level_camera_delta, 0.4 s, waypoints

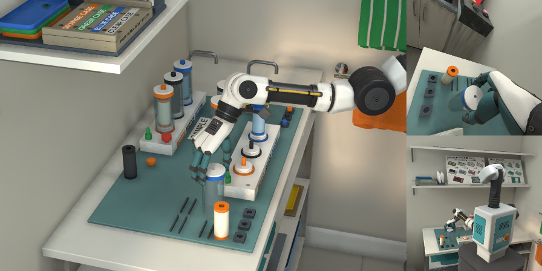R 18 941 1397, 0 100 0, -73 0 -69, 71, tips 15 4 125, 23 90 126, 6 90 125, -10 40 66, -22 39 60. Base. Camera 1889, 0 51 86, 100 1 0

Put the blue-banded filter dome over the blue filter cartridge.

R500503500500500500498t500504500i500495500m500495500r500499500l500500500 B500500500
